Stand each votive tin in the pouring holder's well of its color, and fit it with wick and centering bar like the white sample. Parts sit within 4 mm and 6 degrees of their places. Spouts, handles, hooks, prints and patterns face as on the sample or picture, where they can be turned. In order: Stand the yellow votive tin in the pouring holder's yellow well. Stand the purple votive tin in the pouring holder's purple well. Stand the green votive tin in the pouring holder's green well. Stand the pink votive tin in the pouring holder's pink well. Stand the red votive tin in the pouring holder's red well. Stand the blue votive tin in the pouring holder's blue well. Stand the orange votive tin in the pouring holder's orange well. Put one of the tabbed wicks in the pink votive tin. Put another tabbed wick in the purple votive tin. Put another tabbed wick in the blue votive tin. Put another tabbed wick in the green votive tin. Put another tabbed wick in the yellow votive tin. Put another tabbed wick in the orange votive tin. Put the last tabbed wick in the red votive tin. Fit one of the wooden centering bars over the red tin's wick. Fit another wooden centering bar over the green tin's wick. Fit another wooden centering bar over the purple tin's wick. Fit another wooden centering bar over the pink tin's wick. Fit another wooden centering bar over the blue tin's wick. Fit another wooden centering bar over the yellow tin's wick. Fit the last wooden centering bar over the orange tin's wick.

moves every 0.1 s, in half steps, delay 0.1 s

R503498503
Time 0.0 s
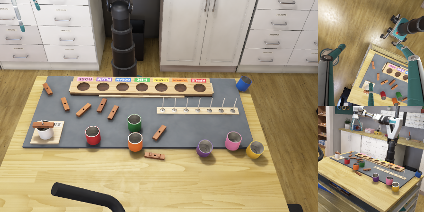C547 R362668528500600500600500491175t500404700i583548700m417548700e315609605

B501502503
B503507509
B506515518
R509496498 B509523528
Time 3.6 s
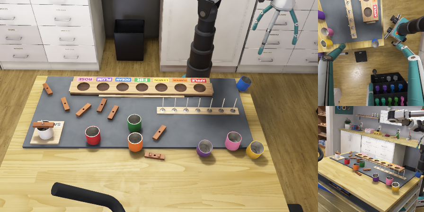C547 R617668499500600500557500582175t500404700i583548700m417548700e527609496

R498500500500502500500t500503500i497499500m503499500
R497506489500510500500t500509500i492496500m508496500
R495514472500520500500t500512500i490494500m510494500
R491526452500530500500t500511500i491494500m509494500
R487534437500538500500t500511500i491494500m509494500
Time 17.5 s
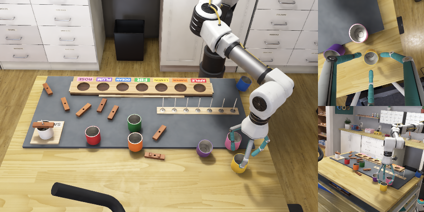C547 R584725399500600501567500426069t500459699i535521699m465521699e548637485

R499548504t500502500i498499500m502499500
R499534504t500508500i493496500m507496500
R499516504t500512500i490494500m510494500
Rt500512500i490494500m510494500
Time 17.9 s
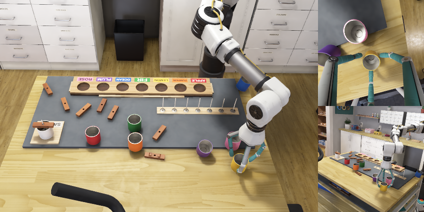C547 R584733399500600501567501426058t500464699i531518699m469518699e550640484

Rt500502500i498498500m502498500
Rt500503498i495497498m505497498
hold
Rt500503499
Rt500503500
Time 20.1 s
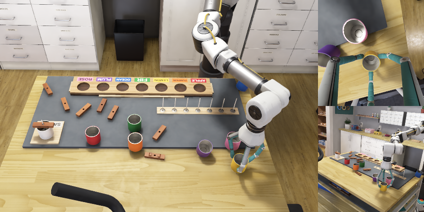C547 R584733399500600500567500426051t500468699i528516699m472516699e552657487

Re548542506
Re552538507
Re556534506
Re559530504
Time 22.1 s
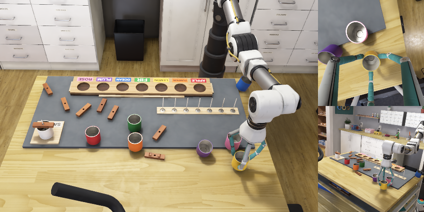C547 R584727399500600500567500426051t500468699i528516699m472516699e590669490

R473410541e504498501
R465418551e542488506
R452432568500500500500e581476512
R440450590e600472519
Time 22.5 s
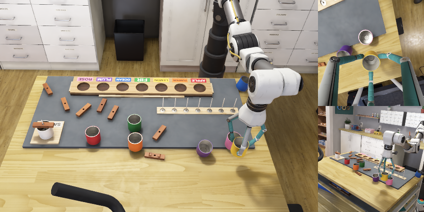C547 R580712404500600499567500426051t500468699i528516699m472516699e592669491

R429472610e591480523
R421488618e570490524
R418496622e548500520
R416498619e533502517
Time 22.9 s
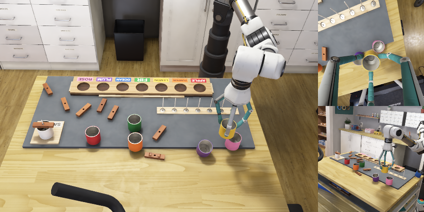C547 R569706420501600498567498426051t500468699i528516699m472516699e609667495

R416498619e524496510
R417498617e524482504
R417498617e521468497
R417498615e519452490
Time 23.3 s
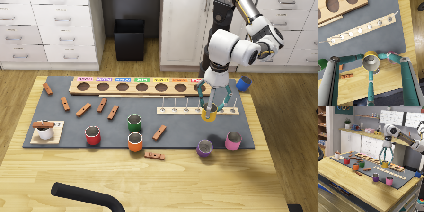C547 R554706440501600499567499425051t500468699i528516699m472516699e616666498

R417498617e509438482
R417496617e503432478
R417496617e491418471
R415496617e479412468
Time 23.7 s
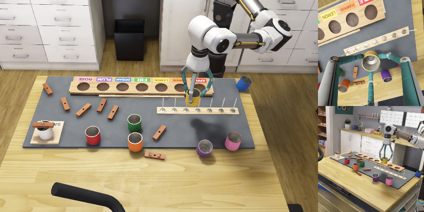C547 R540706459501600499567499426051t500468699i528516699m472516699e619657496

R415498617e461424466
R415502617e449454466
R417512615e434490469
R423524611
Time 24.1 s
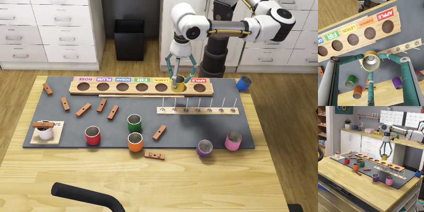C547 R526706479501600499567499426051t500468699i528516699m472516699e614644491

R433544595
R448562576
R467564548
R483554527
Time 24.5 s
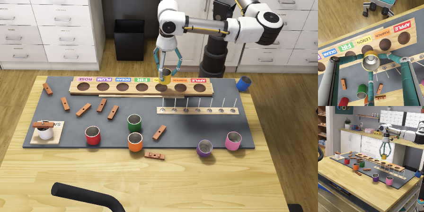C547 R514713495500600500567499426051t500468699i528516699m472516699e603646487

R493532513
hold
hold
hold
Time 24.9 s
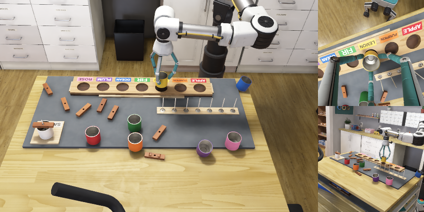C547 R512720498500600500567500426051t500468699i528516699m472516699e601649486

hold
hold
hold
R500498500
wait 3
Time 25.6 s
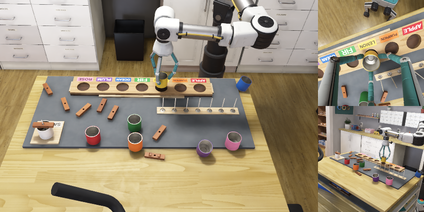C547 R512720498500600500567500426051t500468699i528516699m472516699e601649487

hold
R499504504
R501516504
R501526504
R501530504
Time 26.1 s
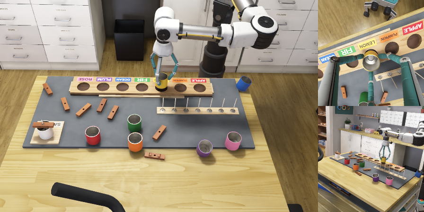C547 R512722498500600500567500426051t500468699i528516699m472516699e601650487

R500528502
R500524502
R499518504
hold
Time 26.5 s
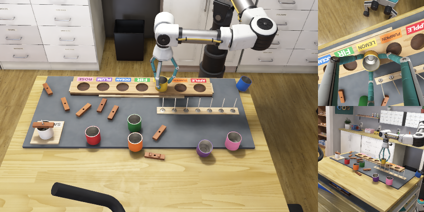C547 R512727498500600500567500426051t500468699i528516699m472516699e601652487

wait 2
R500498502i496498499m504498499
Rt500501500i499499500m501499500
Rt500499500i501500500m499500500
Rt500498500i501501500m499501500
Rt500498500i502501500m498501500
Rt500498500i502501500m498501500
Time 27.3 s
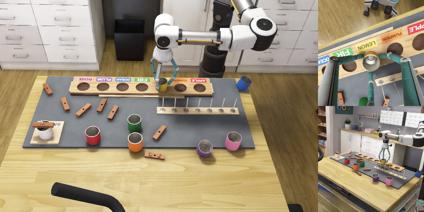C547 R512728498500600500567500426055t500466699i529517699m471517699e601652487

Rt500494500i505503500m495503500
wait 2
Rm498501500
R499494504
R499478504
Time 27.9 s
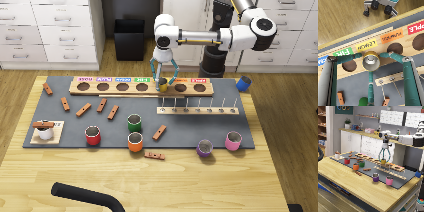C547 R512728498500600500567500426066t500460699i534519699m466520699e601652487

R502460500
R507446487
R516442469
R530448437
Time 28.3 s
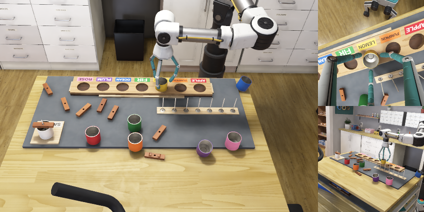C547 R512723498500600500567500426066t500460699i534519699m465520699e602650487

R543458412t500497500i503502500m498502500
R554472392t500495500i505503500m496503500
R558480385
R556486382498500500500
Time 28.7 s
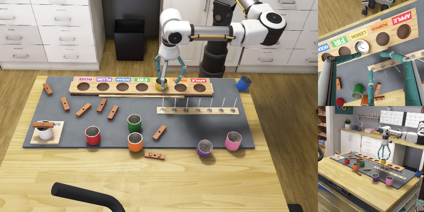C547 R519716484500600500567500426072t500457699i537521699m463522699e609646489

R556488382
R557488380
R559488381
R559488381
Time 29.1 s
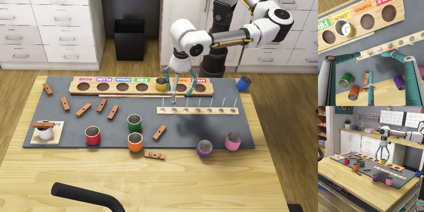C547 R528714463500600500567500426076t500456699i539522699m461523699e614644491

R558488383
R556488382
R556488382
R556492382
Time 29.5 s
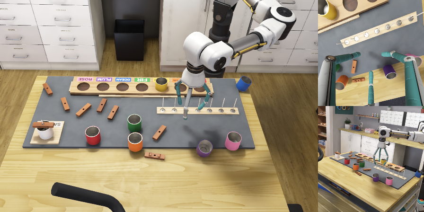C547 R539712442500600501567501426076t500456699i539522699m461523699e615642491

R556500384
R551516395
R545530410
R530538439
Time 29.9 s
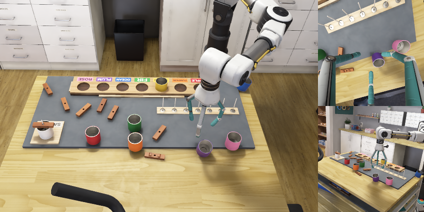C547 R548713422500600501567501426076t500456699i539522699m461523699e610641488

R518536468
R507524489
hold
hold
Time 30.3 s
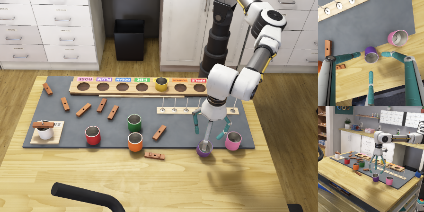C547 R553719413500600500567500426076t500456699i539522699m461523699e606644487

hold
R501500504
R501512504
R499526504
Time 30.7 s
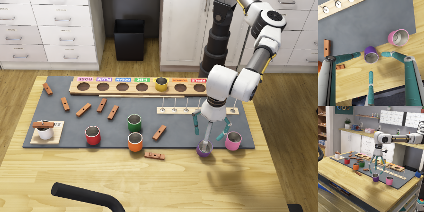C547 R553720413500600500567500426076t500456699i539522699m461523699e606644487

R499540504
R499546504
R499546504
R499538504t500503500i498499500m502498500
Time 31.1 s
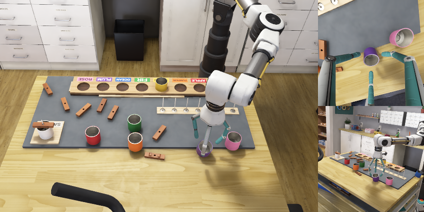C547 R553726413500600500567500426076t500456699i539522699m461523699e605648488

R499524504t500508500i493496500m507496500
Rt500512500i490494500m510494500
Rt500512500i490494500m510494500
Rt500511500i490495500m510494500
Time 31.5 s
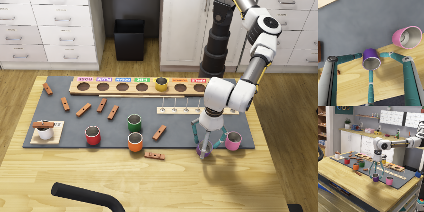C547 R552732413500600500567500426061t500464699i532519699m468519699e604651488

Rt500501500i498499500m501499500
Rt500503499i495497499m505497499
hold
hold
